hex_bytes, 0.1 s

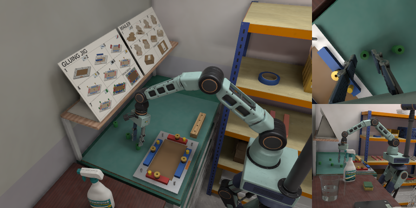R -126 928 865, -16 98 -14, -67 -1 74, 44. Base. Camera 1010, -2 62 79, 100 3 0

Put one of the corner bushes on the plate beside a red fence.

7FE802833800800800ADC800800800
